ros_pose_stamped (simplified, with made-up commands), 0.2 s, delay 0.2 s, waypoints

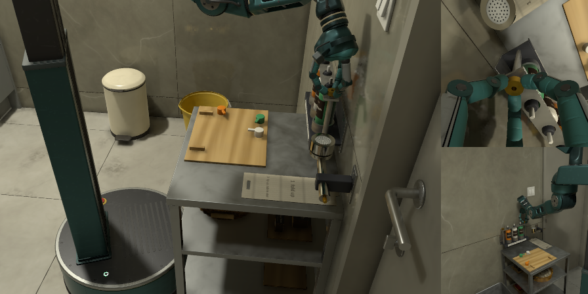R 573 -405 239, 7 -5 -100, -13 99 -6, 18, tips 0 -18 152, 15 9 151, -14 8 152. Base. Camera 53 -1251 773, 21 77 -60, 97 -26 1
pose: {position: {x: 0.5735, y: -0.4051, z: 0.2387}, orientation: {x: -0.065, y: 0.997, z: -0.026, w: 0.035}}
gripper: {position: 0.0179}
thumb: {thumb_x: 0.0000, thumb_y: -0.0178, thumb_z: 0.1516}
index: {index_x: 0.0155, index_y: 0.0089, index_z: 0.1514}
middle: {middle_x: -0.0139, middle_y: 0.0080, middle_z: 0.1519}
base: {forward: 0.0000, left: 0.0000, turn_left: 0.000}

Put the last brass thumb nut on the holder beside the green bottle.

pose: {position: {x: 0.5715, y: -0.4055, z: 0.2395}, orientation: {x: -0.052, y: 0.997, z: -0.022, w: 0.046}}
gripper: {position: 0.0055}
thumb: {thumb_x: 0.0000, thumb_y: -0.0189, thumb_z: 0.1517}
index: {index_x: 0.0165, index_y: 0.0090, index_z: 0.1515}
middle: {middle_x: -0.0150, middle_y: 0.0081, middle_z: 0.1520}
